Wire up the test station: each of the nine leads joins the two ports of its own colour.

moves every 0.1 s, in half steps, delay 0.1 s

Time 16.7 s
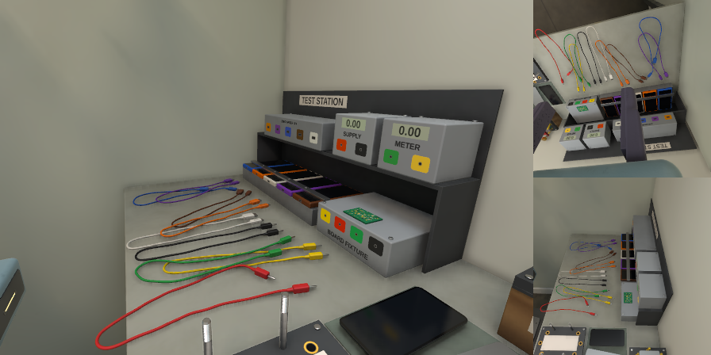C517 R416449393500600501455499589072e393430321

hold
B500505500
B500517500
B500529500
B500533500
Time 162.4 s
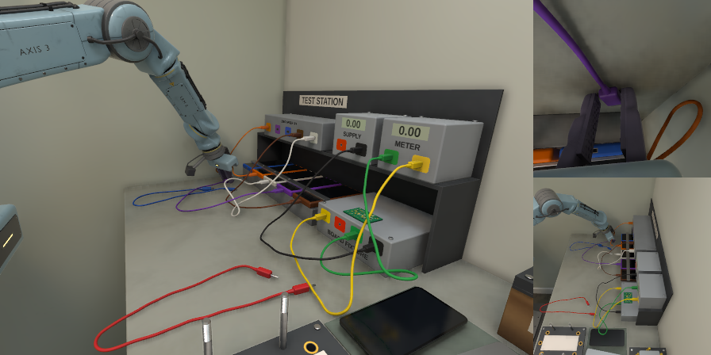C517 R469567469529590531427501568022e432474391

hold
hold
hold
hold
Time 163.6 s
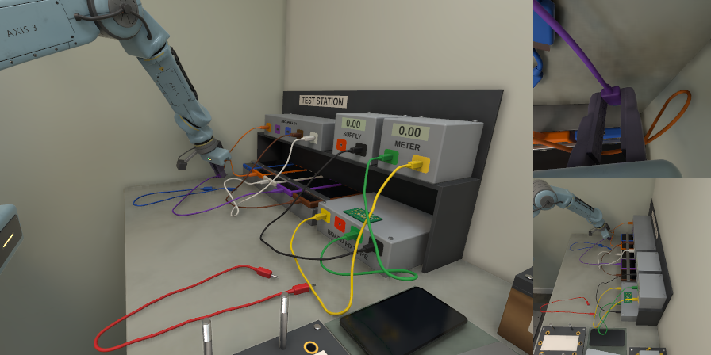C517 R463561463530591530428500570015e428463388

R490494484e489482494
R497498495
hold
hold
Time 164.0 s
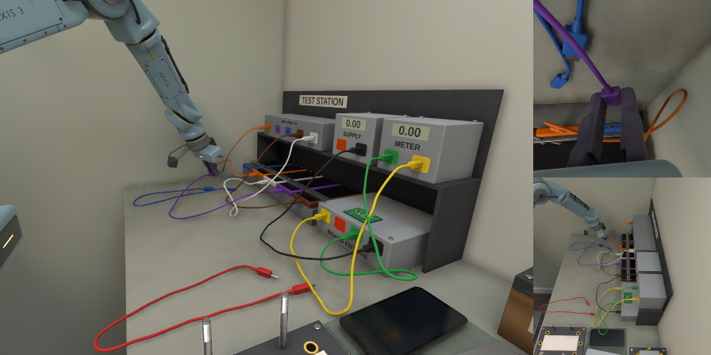C517 R460558458530590530430500571015e425457386

R502482491500504500500
R506460484500510500500
R509432474500516500500
R514418467500520500500
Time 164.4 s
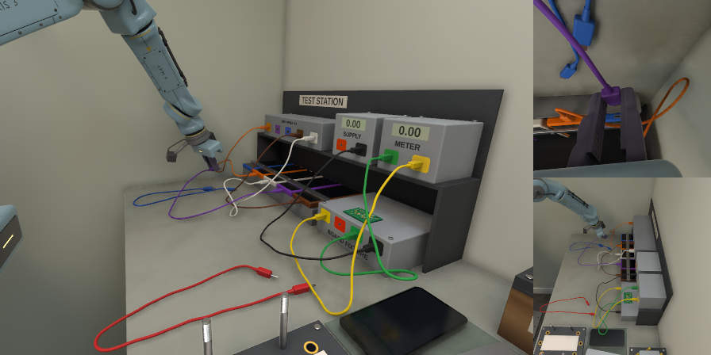C517 R461553456532590528433500574015e424454384

R533412473500522500500
R555420483499522502500
R577436501499518502500
R589454511500514500500
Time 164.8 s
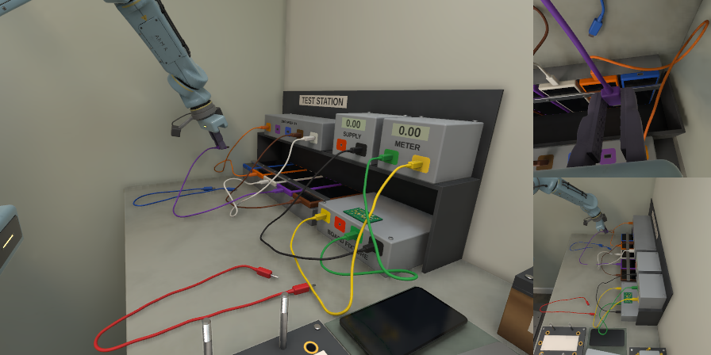C517 R468536451535591524445500583015e424445377

R597464518498512499500
R594466521500510500500
R587470523501508498500
R580478522501506498500
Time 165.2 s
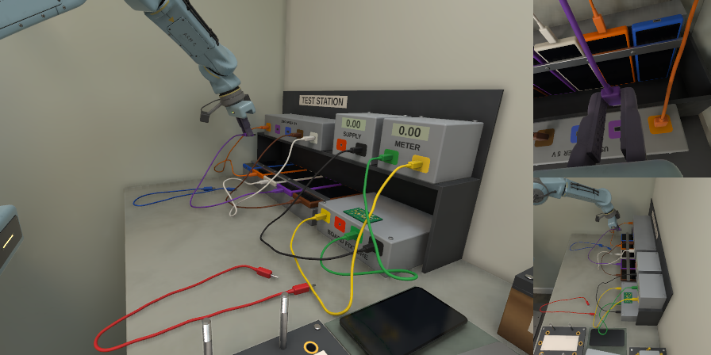C517 R490526454537591519453500588015e433452377

R556490517
R534496512
R515498507
R509500505
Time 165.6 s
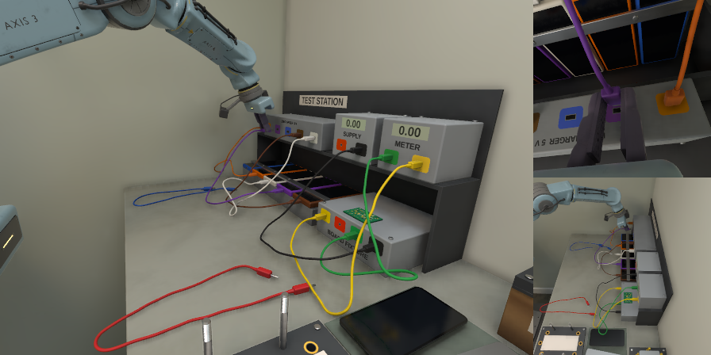C517 R500524458538591519455500589015e438462380

hold
hold
hold
R500498500500502500500
R503498500
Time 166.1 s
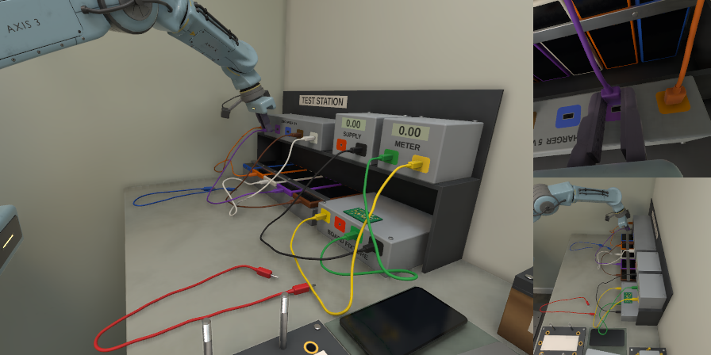C517 R501524458538591519455500589015e439464381

R504498498
R505496497
R505496497
R507498501
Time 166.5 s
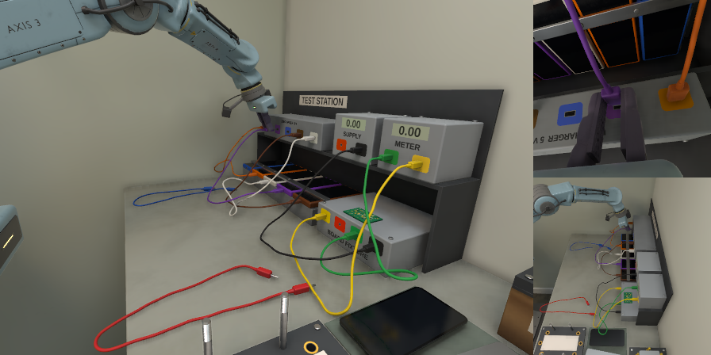C517 R502524457538591519456500590015e439464381

R507500504
R509500505
R509500505
R509502505
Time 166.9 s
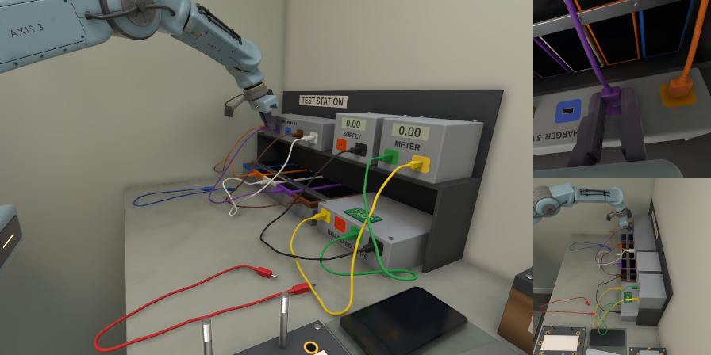C517 R503523458538591519456500590015e440466381

R509498505
R511498506
R513498506
R512498505
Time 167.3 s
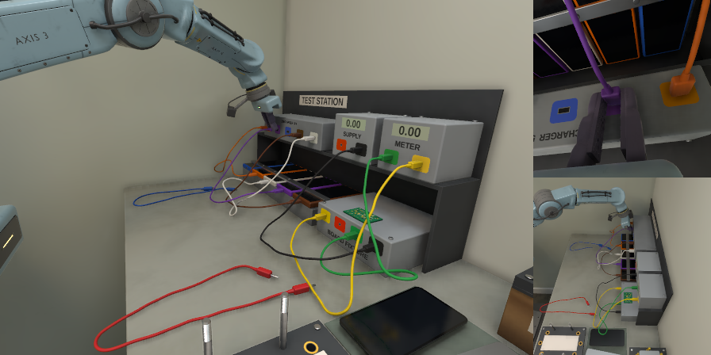C517 R505524459537591518456500590015e440469382

R512498505
hold
hold
R506498502
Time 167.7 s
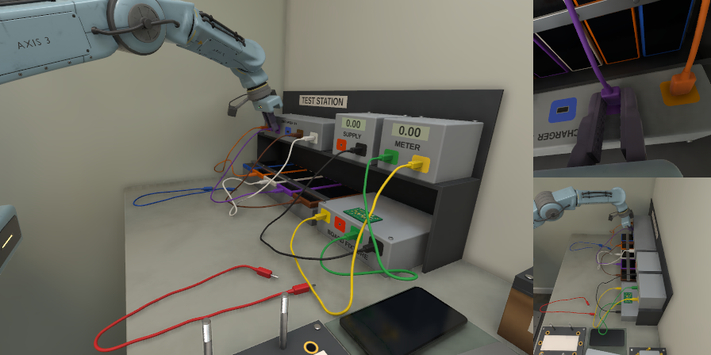C517 R505524459537591518456500590015e441472383

R500498500
R498498499
hold
R498498499
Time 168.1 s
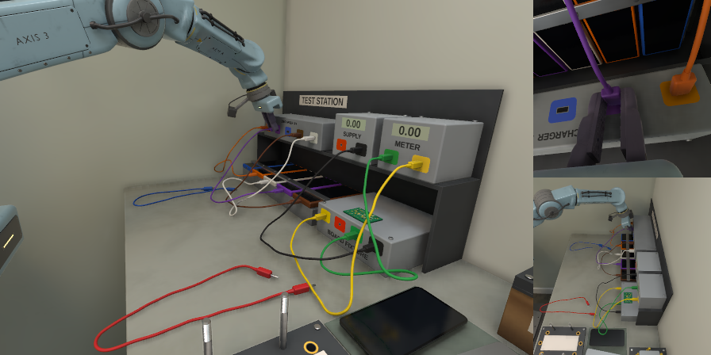C517 R505524459538591519456500590015e441469382

hold
R498498499500500500510
R498498499500500500508
hold
hold
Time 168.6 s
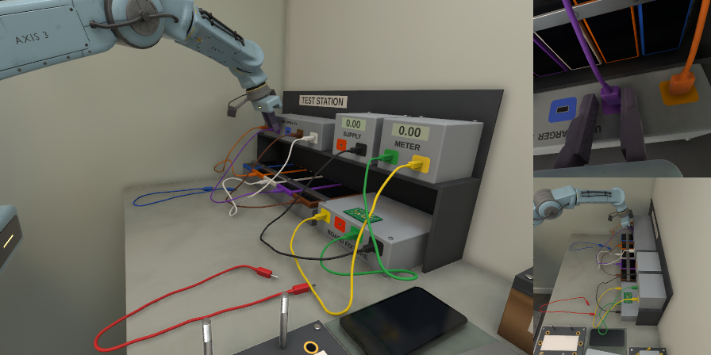C517 R505523459538591519455500590024e440469382

hold
R499500502
R495496503
R487482500500502500500
R475470492500504500500
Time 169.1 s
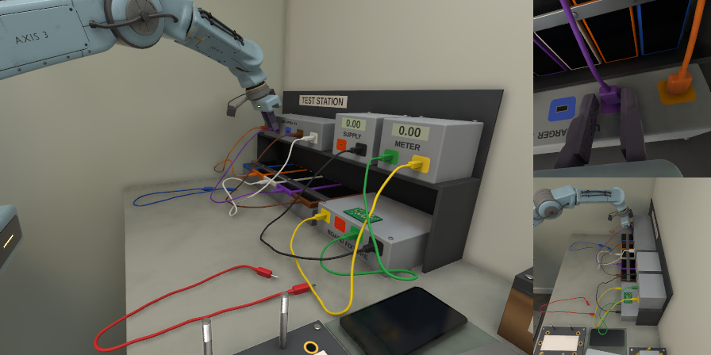C517 R505523459538591519456500590023e440469382

R456490484500516500500
R437524479500530500497
R431550480498536499500e458464507
R434556479498536499497
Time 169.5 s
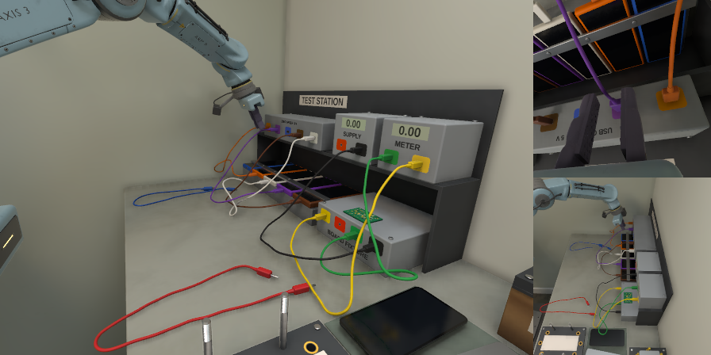C517 R494524456541590513470500595020e434459381

R436560481500536500500
R434562479499538502500
R434562479499538502500
R437564479500536500497
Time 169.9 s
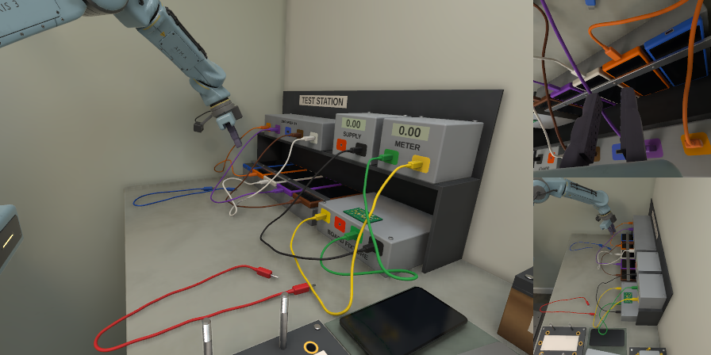C517 R480537452542591501497500600020e425456385

R447566485500532500500
R459566490500528500500
R483552496500518500500
R502532501
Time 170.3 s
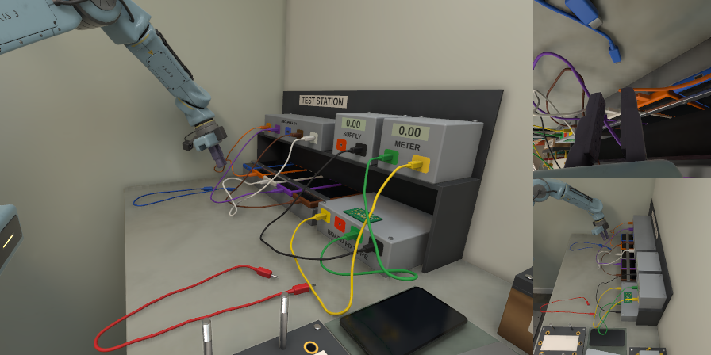C517 R469551449542591492520500598017e418460392

R507518504
R505508504
hold
R500502500
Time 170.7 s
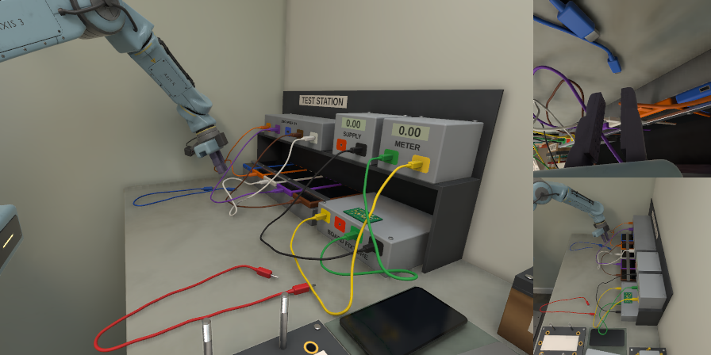C517 R470554449542591492521499598017e418463393

hold
hold
R499494489499498502490
R501492480
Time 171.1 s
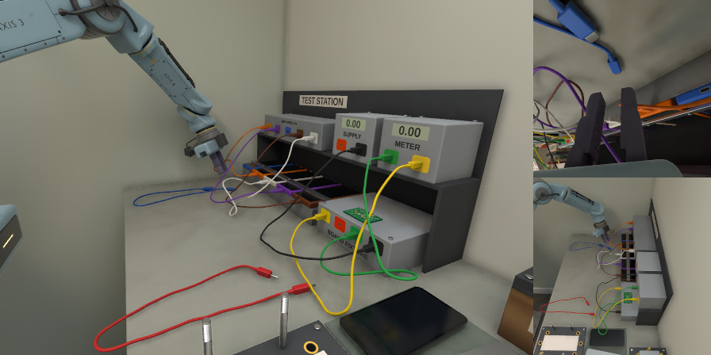C517 R470555449542591492521500598017e418464394

R510514482500500500500
R519540492500500500506
R515538504
R505518512500500500513
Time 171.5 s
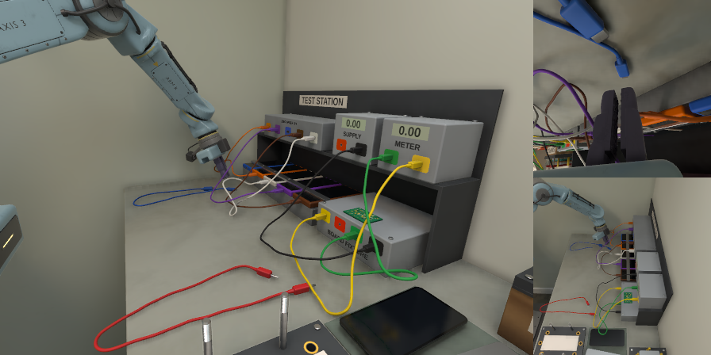C517 R473559446541591491520500598006e420464393

R497506513
R498504509
R499500504
hold
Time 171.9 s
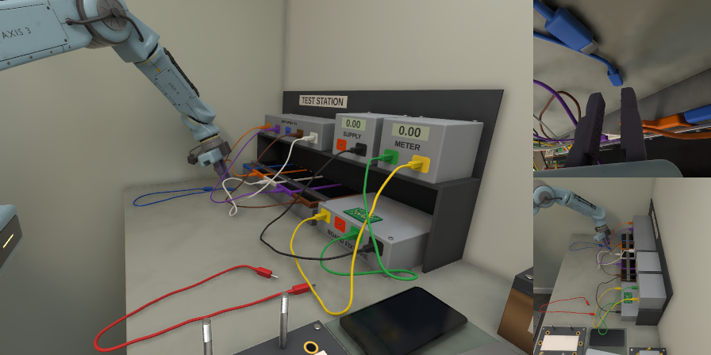C517 R473561449541591491520500598017e420467394

hold
hold
R504510498
R510520498
R511524499
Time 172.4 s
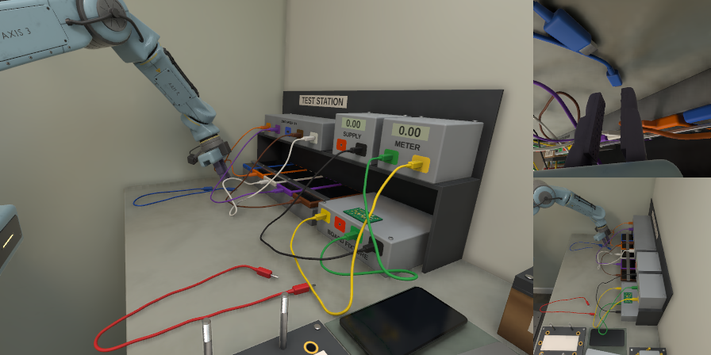C517 R473561449541591491520500598017e420468395

R510522498
R507518498
R507514498
R504510498
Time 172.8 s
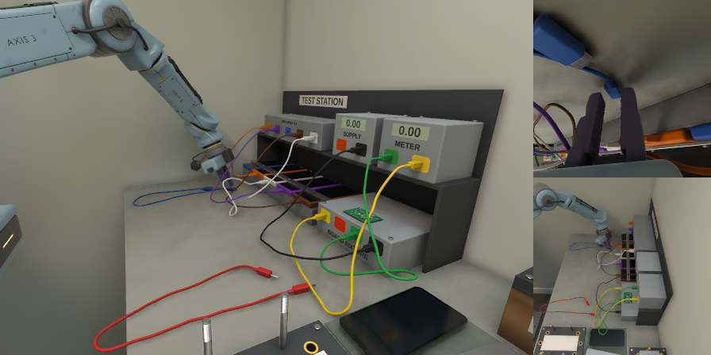C517 R475566448541591491520500598017e422472395

hold
hold
R500498500500500500482
hold
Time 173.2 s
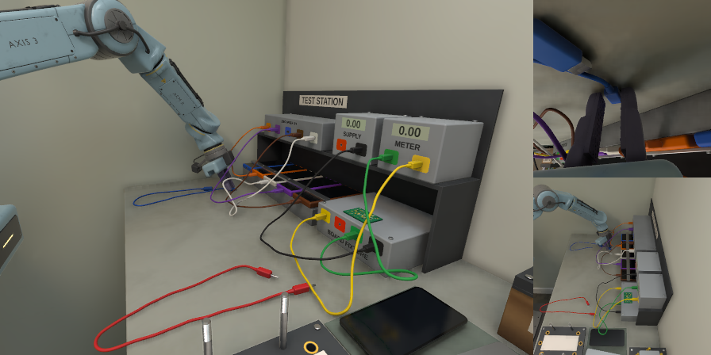C517 R476567448541591491520500598017e422473396

hold
hold
hold
hold
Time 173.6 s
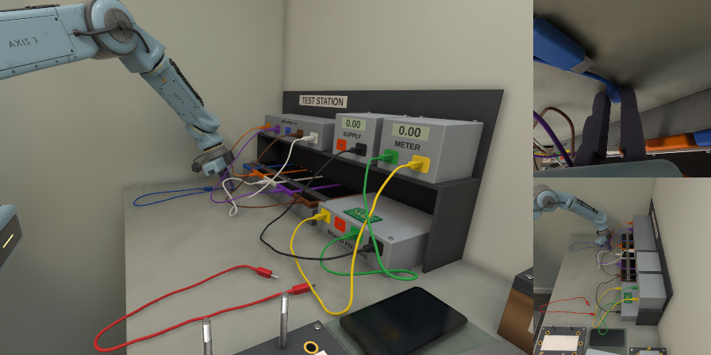C517 R476567448541591491520500598011e422472396

hold
hold
R490480502500498500500
R481458508500492500500
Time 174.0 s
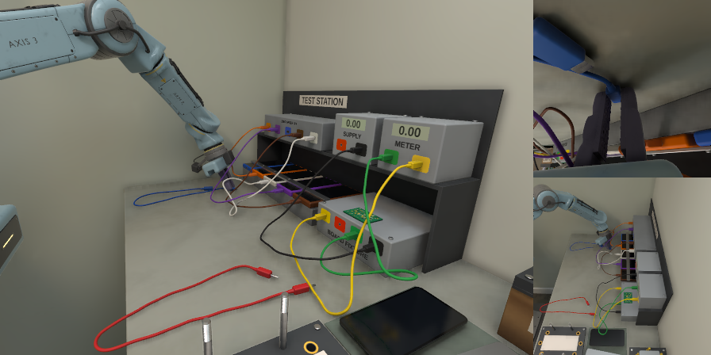C517 R476567448541591491520500598011e422472396

R471440513500480500500
R469436519500470500500
R475446521500464500500e495454478
R482458524500462500500e505466478
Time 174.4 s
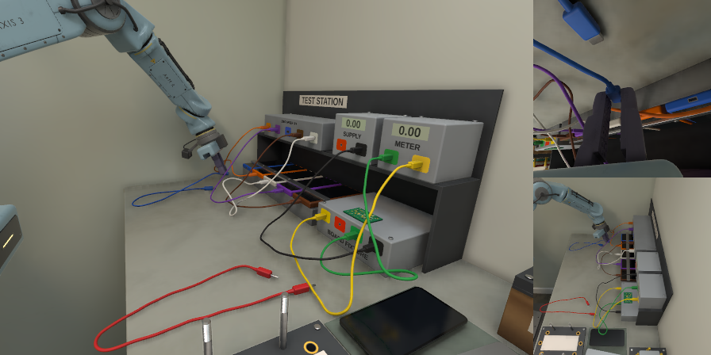C517 R470554451542591499503500600011e419463393

R496472527500462500500
R503482534500462500500
R516490544502460501500
R529500550502462501500
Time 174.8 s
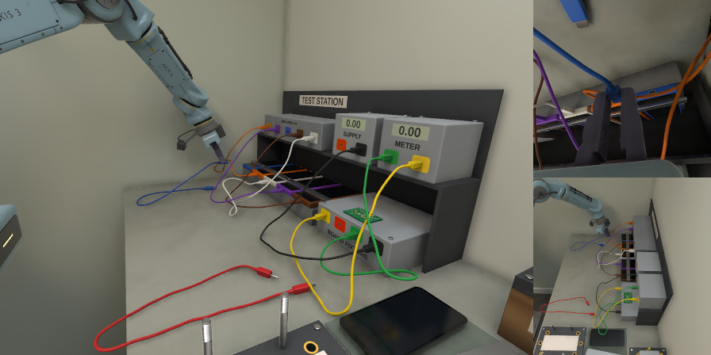C517 R469549458541591510475501597011e421459389

R545516550500470500500
R550532543500480500500
R532536527
R514532509
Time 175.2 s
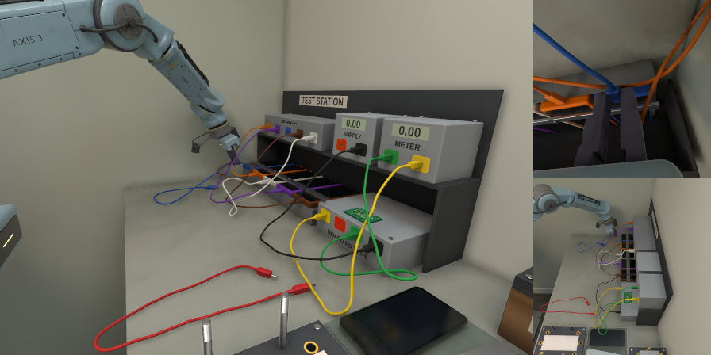C517 R478553468538591518456501590011e429469391

R502522501
R500512500500500500500
hold
hold
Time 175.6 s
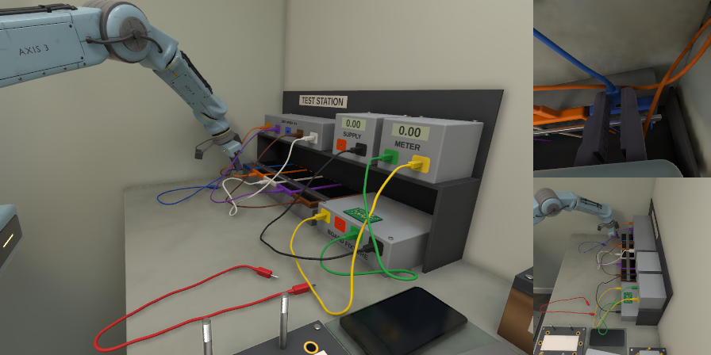C517 R479557468538591518456500590011e430474392

hold
hold
hold
R500502500
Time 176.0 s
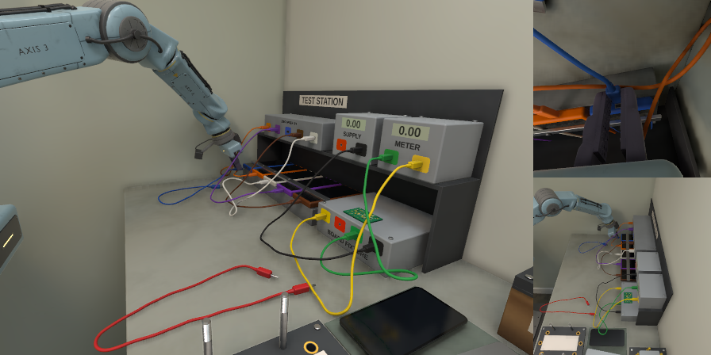C517 R479557468538591518456500590011e430474392

hold
hold
hold
hold
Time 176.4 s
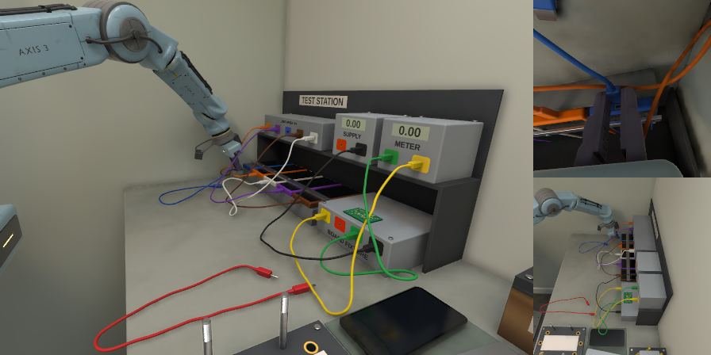C517 R479557468538591518456500590011e430474392

hold
hold
hold
hold
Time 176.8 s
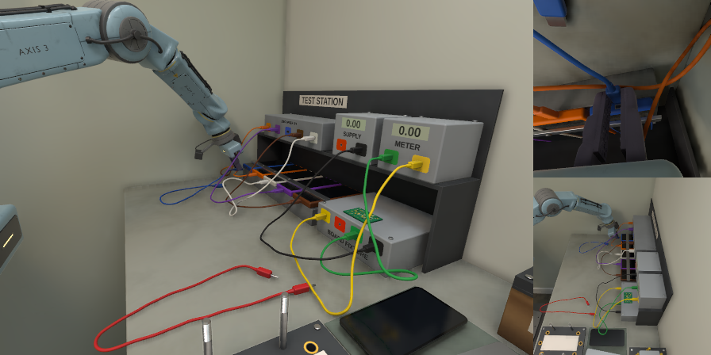C517 R479557468538591518456500590011e430474392

hold
hold
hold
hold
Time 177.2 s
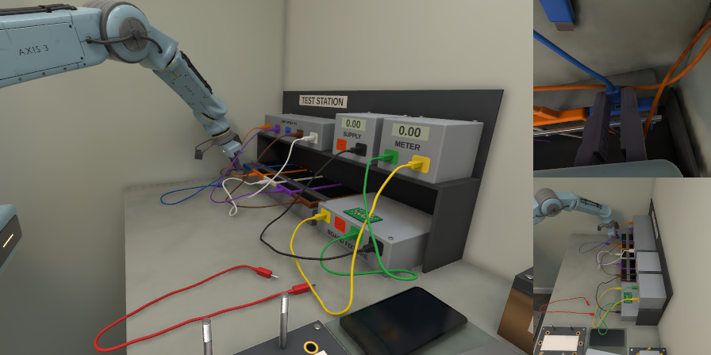C517 R479557468538591518456500590011e430474392

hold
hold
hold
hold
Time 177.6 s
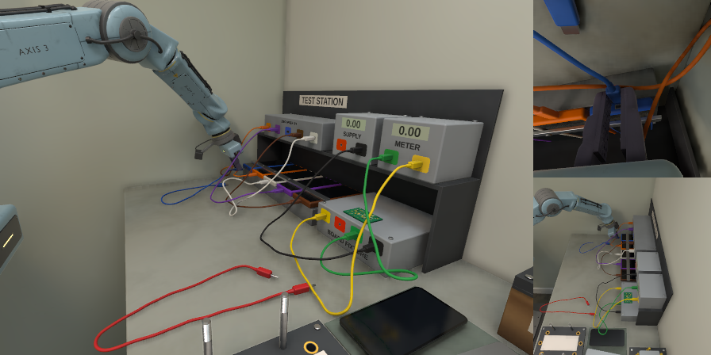C517 R479557468538591518456500590011e430474392

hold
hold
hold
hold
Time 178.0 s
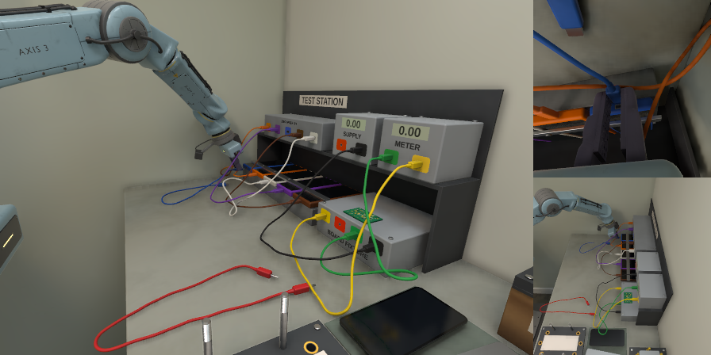C517 R479557468538591518456500590011e430474392

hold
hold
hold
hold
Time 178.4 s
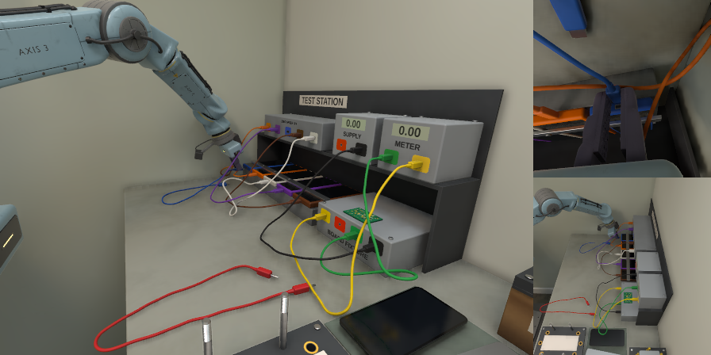C517 R479557468538591518456500590011e430474392

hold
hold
R501498498
R504496498
R506496499
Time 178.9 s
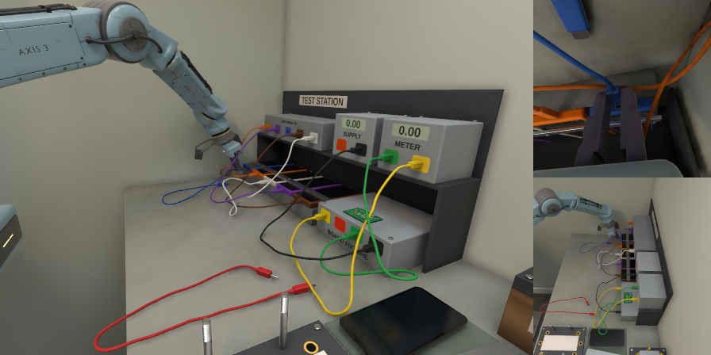C517 R479557468538591518456500590011e430474392

R504496501
R506498502
R509500502
R510500503
